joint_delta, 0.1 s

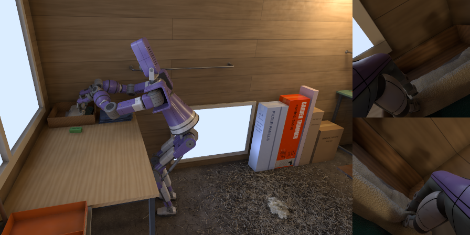R joints 94 30 -44 71 33 -62 13, 746 -227 105, 27 -16 -95, 95 20 24, 0, tips 14 37 125, 21 51 126, 4 52 126, -13 47 122. L joints 100 5 -63 72 17 -80 71, 693 -45 104, 26 -9 -96, -95 -21 -23, 1, tips 15 -34 125, 22 -51 126, 1 -50 126, -13 -47 121. Torso joints 369. Base. Camera -62 1725 837, 0 -92 -40, -100 -1 2

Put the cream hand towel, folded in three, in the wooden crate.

R489506497507508485497500t505535482i498478489m501488494r500500500 L494502490505520493509499t505463483i496524488m504513493r500500500 B500500500
